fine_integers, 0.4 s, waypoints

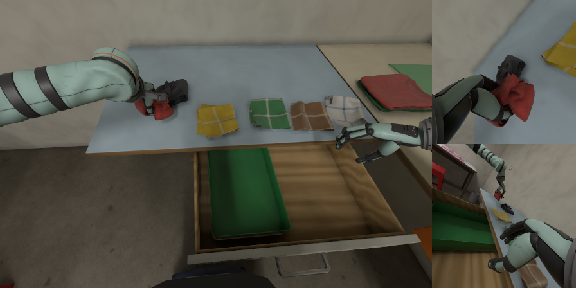R 425 -354 219, 3 31 -95, 63 73 26, 44, tips 12 11 105, 18 67 105, 4 68 105. L 621 135 194, 0 0 -100, -100 0 0, 16, tips 13 -27 104, 18 -56 105, 3 -55 105. Base. Head -5 38. Camera 228 -8 565, 57 -7 -82, -8 -100 2
42485,-35384,21852,-10167,-28554,-4738,4352,1246,1150,10469,1821,6746,10523,378,6778,10516,62130,13506,19371,-22165,22236,35,1560,1275,-2746,10437,1792,-5641,10479,345,-5491,10475,0,0,0,-870,6644

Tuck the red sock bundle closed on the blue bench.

42484,-35403,21837,-10167,-28549,-4740,4345,1257,1159,10468,1817,6767,10525,379,6793,10517,59545,9432,19866,-21830,22633,-16,1719,1274,-2434,10439,1792,-5470,10540,345,-5488,10575,-16,5,2,-878,6645
